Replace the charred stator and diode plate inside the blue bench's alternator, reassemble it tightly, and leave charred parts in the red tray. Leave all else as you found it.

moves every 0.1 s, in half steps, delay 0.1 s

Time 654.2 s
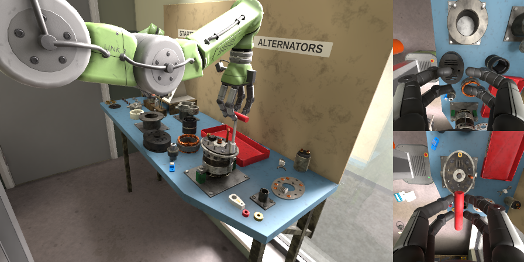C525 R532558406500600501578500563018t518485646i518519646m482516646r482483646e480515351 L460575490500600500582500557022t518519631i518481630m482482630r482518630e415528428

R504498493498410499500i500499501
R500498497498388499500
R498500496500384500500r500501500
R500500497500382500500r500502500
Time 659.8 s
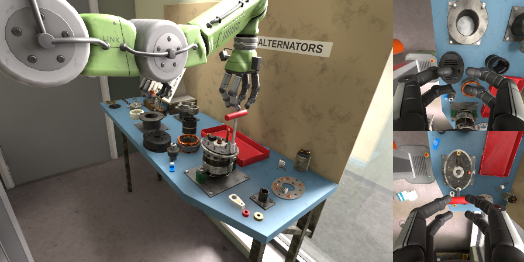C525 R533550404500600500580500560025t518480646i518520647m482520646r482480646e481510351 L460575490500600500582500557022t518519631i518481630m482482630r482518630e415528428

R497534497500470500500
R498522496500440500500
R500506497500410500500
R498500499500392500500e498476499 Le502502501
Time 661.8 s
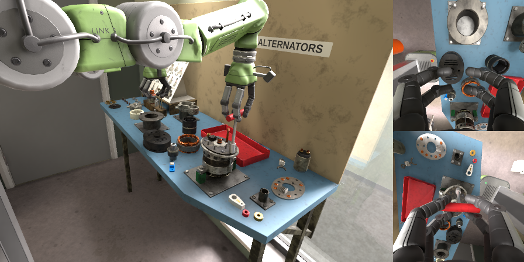C525 R533557404500600500448500415025t518480646i518520647m482520647r482480646e479504349 L460575490500600500582500557022t518519631i518481630m482482630r482518630e415529428

R497498497500384500500
R498498499500384500500e502504501 Le502496501
R500500497500390500500
R500498497501410498500
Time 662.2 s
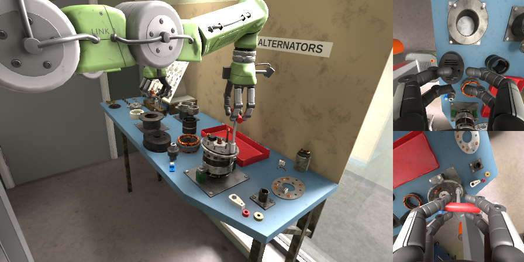C525 R533558404500600500527500404025t518480646i518520647m482520646r482480646e479504349 L460575490500600500582500557022t518519631i518481630m482482630r482518630e415528428

R498496496501438498500
R497488497500480500500
R498476499500516500500
R500462497500534500500
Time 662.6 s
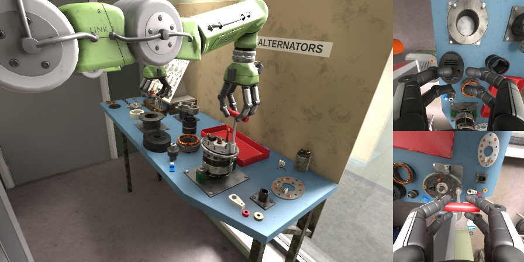C525 R533557404500600500567500425025t518480646i518520647m482520646r482480646e479502349 L460575490500600500582500557022t518519631i518481630m482482630r482518630e415528428

R500456497500544500500
R500468497500572500500
R500486497500600500500
R500498497500616500500
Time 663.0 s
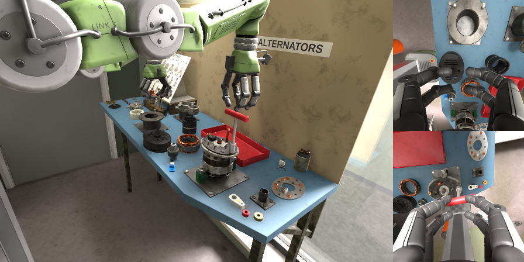C525 R533549404500600500537500407025t518480646i518520647m482520646r482480646e480500349 L460575490500600500582500557022t518519631i518481630m482482630r482518630e415528428

R498500499502620501500
R497500497502622501500
R498500496499620502500
R498500499499620502500
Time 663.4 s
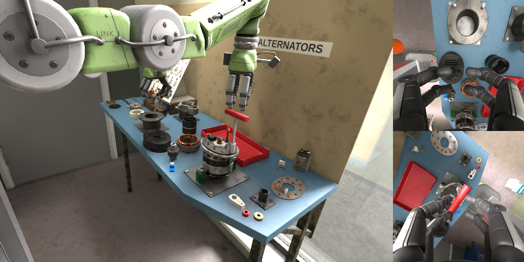C525 R533549404500600501455501411025t518480646i518520647m482520646r482480646e480505350 L460575490500600500582500557022t518519631i518481630m482482630r482518630e415528428

R498498499500620500500
R498498499500620500500e502506501
R500500497500620500500e502496501
R498500496500622500500
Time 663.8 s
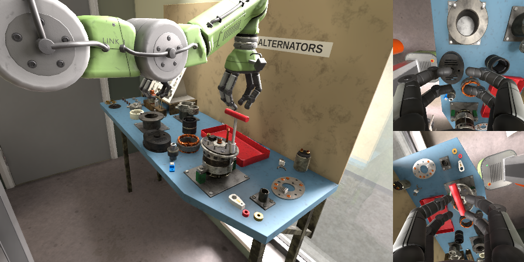C525 R533549404500600500403500476025t518480646i518520647m482520646r482480646e481509351 L460575490500600500582500557022t518519631i518481630m482482630r482518630e415528428

R498500496499620502500e505504504
R498498499500620500500e505498504
R498498499500620500500e503496503
R498500499502620501500e503500503
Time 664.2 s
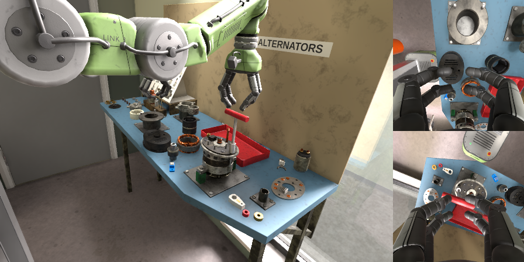C525 R533549404500600500419500559025t518480646i518520647m482520646r482480646e481509351 L460575490500600500582500557022t518519631i518481630m482482630r482518630e415527428

R500498497502620501500e503500503
R500498497500620500500e503500503
R498498496500620500500e503498503
R497498497500620500500e503500503
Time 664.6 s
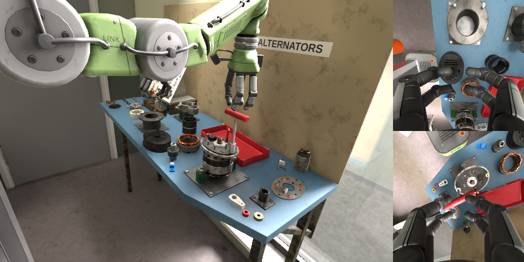C525 R533549404500600500492500600025t518480646i518520647m482520646r482480646e481509351 L460575490500600500582500557022t518519631i518481630m482482630r482518630e415528428

R498500496500618500500e503502503
R500498497500600500500e503498503
R500498497500576500500
R498498499500544500500
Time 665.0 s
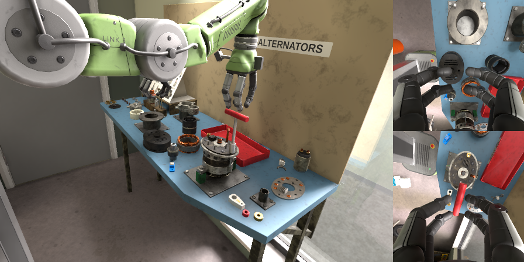C525 R533549404500600500567500574025t518480646i518520647m482520646r482480646e481509351 L460575490500600500582500557022t518519631i518481630m482482630r482518630e415528428

hold
hold
hold
R500516497
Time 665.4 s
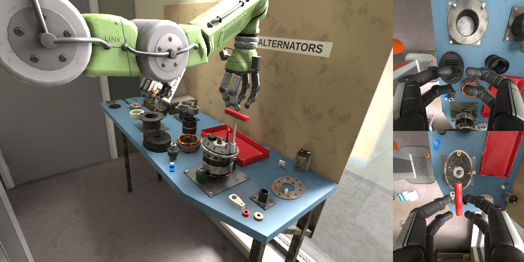C525 R533549404500600500580500560025t518480646i518520647m482520646r482480646e482510351 L460575490500600500582500557022t518519631i518481630m482482630r482518630e415527428

R500532497501498498500
R500540497501490498500
R497536497500476500500e497514495
R497524497500444500500e497498497 Le503508503
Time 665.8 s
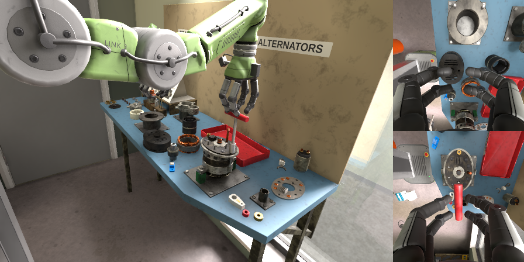C525 R533555404500600500578500562025t518480646i518520647m482520646r482480646e481513351 L460575490500600500582500557022t518519631i518481630m482482630r482518630e415527428

R497508497500410500500e498486496 Le503512503
R500500497500390500500e500482497 Le503510503
R500498497500384500500
R500498497501382498500
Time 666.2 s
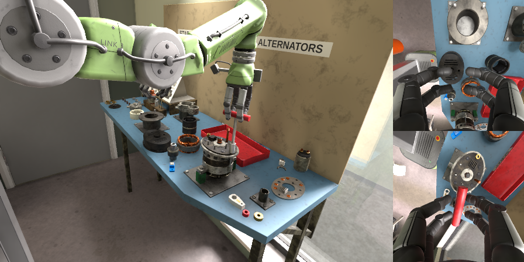C525 R533558404500600500533500594025t518480646i518521647m482520646r482480646e480512350 L460575490500600500582500557022t518519631i518481630m482482630r482518630e415529428

R498498499501382498500
R498498499500382500500
R498498499500384500500
R500498497500384500500
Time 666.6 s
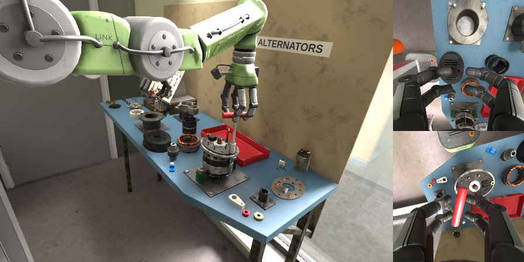C525 R533558404500600500451500587025t518480646i518521647m482520646r482480646e480508349 L460575490500600500582500557022t518519631i518481630m482482630r482518630e415529428

R498498496500384500500
R497498497500382500500
R498498499501382498500e500494500
R498498499501382498500
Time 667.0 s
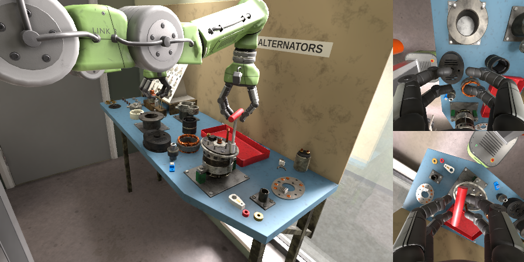C525 R533558404500600500402499522025t518480646i518521647m482520646r482480646e479505349 L460575490500600500582500557022t518519631i518481630m482482630r482518630e415529428

R498498496500382500500e502500501
R498498496500382500500e503504503 Le502492501
R500498497501382498500
R498498499501382498500e502500501
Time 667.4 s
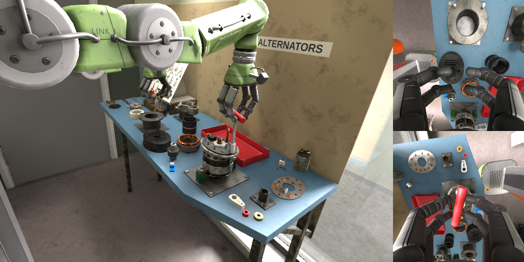C525 R533558404499600500419500441025t518480646i518521647m482520646r482480646e479505349 L460575490500600500582500557022t518519631i518481630m482482630r482518630e415529428

R497500497500382500500
R498500499500382500500e503500503
R500498497501382498500
R500498497501384498500e500506500 Le502498501
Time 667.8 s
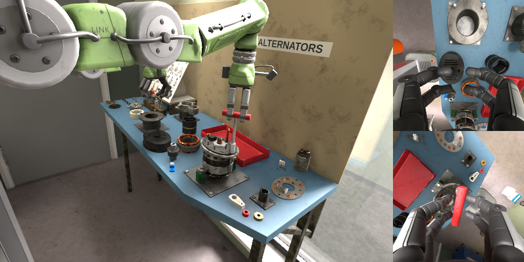C525 R533558404499600500490500400025t518480646i518521647m482520646r482480646e479504349 L460575490500600500582500557022t518519631i518481630m482482630r482518630e415529428

R500498497501386498500
R498500499500406500500
R498498496500436500500e503502503 Le502498501
R498494496500488500500
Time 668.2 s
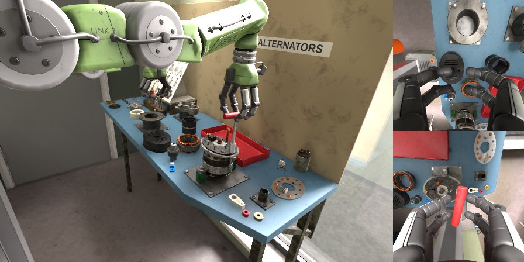C525 R533558404500600500563501422025t518480646i518521647m482520646r482480646e479503349 L460575490500600500582500557022t518519631i518481630m482482630r482518630e415529428

R500486497500528500500
R498464499500538500500
R498448499500534500500
R500460497500560500500
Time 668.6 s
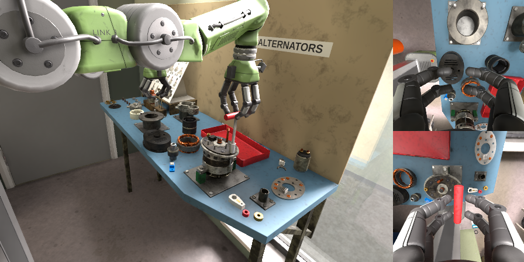C525 R533555404500600500558501419025t518480646i518521647m482520646r482480646e480504349 L460575490500600500582500557022t518519631i518481630m482482630r482518630e415528428

R500482497500596500500
R497498497500618500500
R498500499500622500500
R500500497499622502500
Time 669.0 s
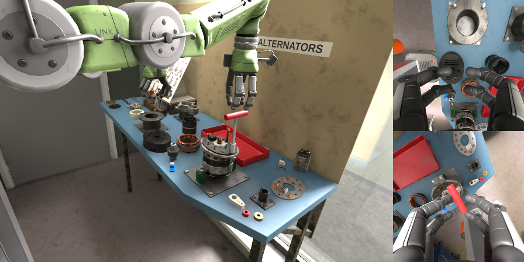C525 R533549404500600501502501400025t518480646i518521647m482520646r482480646e480504350 L460575490500600500582500557022t518519631i518481630m482482630r482518630e415528428

R500500497499622502500
R498498499500622500500e505516504 Le502498501
R497500497500624500500e500506500
R498498496500622500500
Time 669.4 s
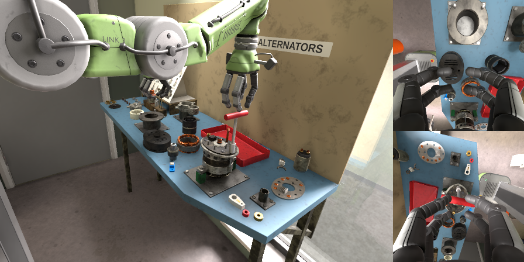C525 R533550404500600500424500435025t518480646i518521647m482520646r482480646e481509351 L460575490500600500582500557022t518519631i518481630m482482630r482518630e415528428

R498498496500622500500e502500501
R500498497500622500500e502498501
R498500499502622501500e502498501
R500502497502624501500e503502503
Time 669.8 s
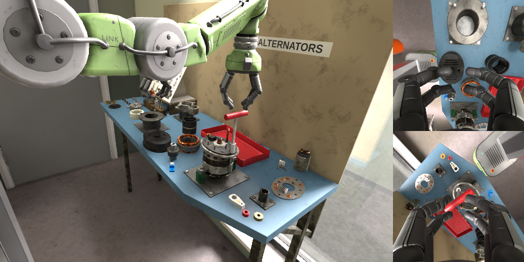C525 R533549404500600500401500517025t518480646i518521647m482520646r482480646e481509351 L460575490500600500582500557022t518519631i518481630m482482630r482518630e415528428

R500498497500622500500e503498503
R498498499500622500500e503498503
R498498499500622500500
R498498496500624500500e505504504
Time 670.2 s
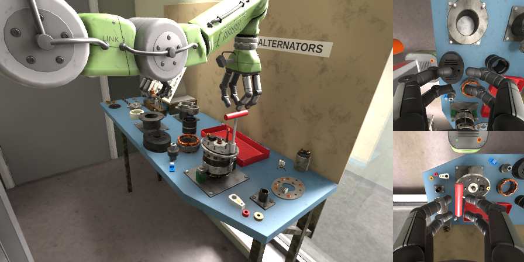C525 R533549404500600500450500587025t518480646i518521647m482520646r482480646e481509351 L460575490500600500582500557022t518519631i518481630m482482630r482518630e415528428

R500498497502624501500e503498503
R498500499502622501500e500492500 Le503506503
R497500497500618500500e502496501
R497498497500602500500
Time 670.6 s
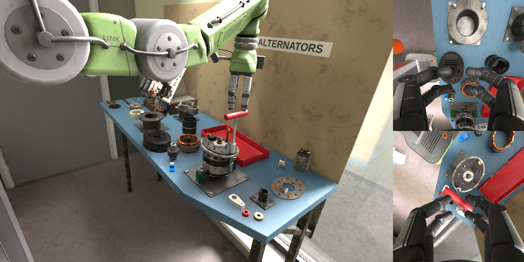C525 R533550404500600500535500594025t518480646i518521647m482520646r482480646e481509351 L460575490500600500582500557022t518519631i518481630m482482630r482518630e415528428

R500498497500578500500e505506504
R500498497500546500500
hold
hold
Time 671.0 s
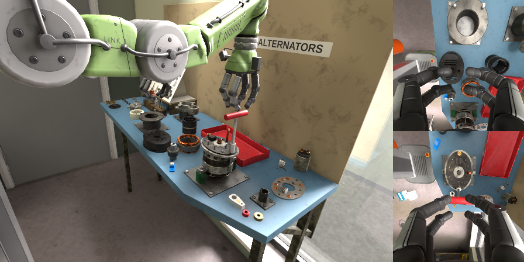C525 R533550404500600500580500559025t518480646i518521647m482520646r482480646e481510351 L460575490500600500582500557022t518519631i518481630m482482630r482518630e415528428

hold
R498516499502502501500
R498532499
R500540497500494500500
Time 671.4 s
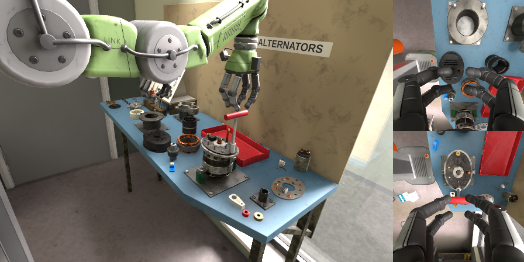C525 R533551404500600500581500558025t518480646i518521647m482520646r482480646e481511351 L460575490500600500582500557022t518519631i518481630m482482630r482518630e415528428

R500536497501480498500
R497522497501444498500
R497508497500410500500
R497498497500390500500e498474499 Le502502501
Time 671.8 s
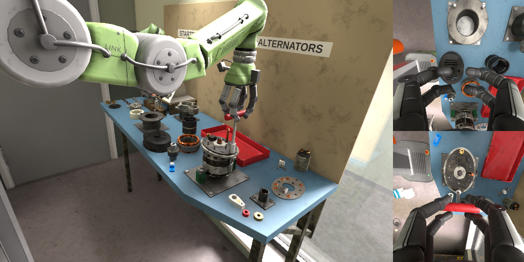C525 R533558404500600501570500572025t518480646i518521647m482520646r482480646e481515350 L460575490500600500582500557022t518519631i518481630m482482630r482518630e415528428

R500498497501384498500
R500498497501382498500m500500501
R498500499500384500500
R498498499500384500500
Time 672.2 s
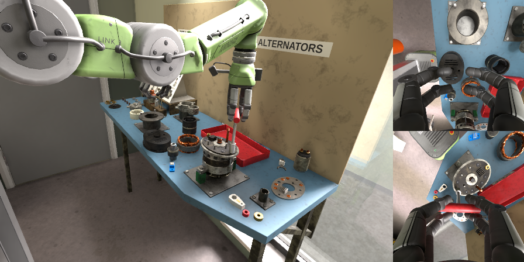C525 R533558404500600501496499600025t518480646i518521647m482520646r482480646e480510349 L460575490500600500582500557022t518519631i518481630m482482630r482518630e415529428

R498498499501384498500
R498498496501384498500
R498500496500382500500
R500500497498384499500
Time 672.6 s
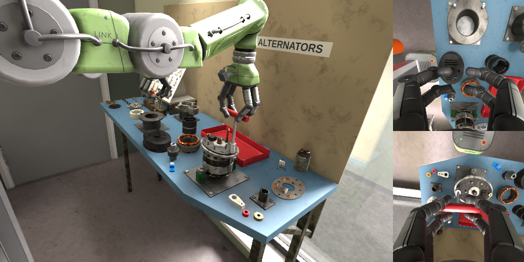C525 R533558404500600501423499564025t518480646i518521647m482520647r482480646e479507349 L460575490500600500582500557022t518519631i518481630m482482630r482518630e415529428

R498498499501384498500m500500499
R498498499501384498500e500496500
R500498497501384498500
R500500497500384500500e502502501
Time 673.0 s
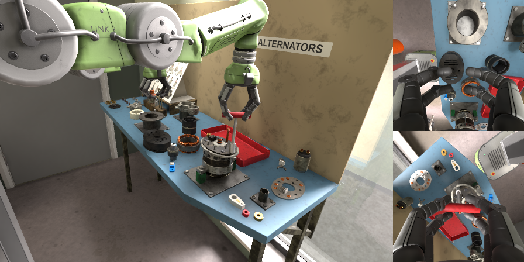C525 R533558404500600501401500486025t518480646i518521647m482520646r482480646e479504349 L460575490500600500582500557022t518519631i518481630m482482630r482518630e415529428

R498498496500384500500
R498498499501382498500e502500501
R498498499501382498500m500501501e502504501 Le502492501
R497500497500382497500
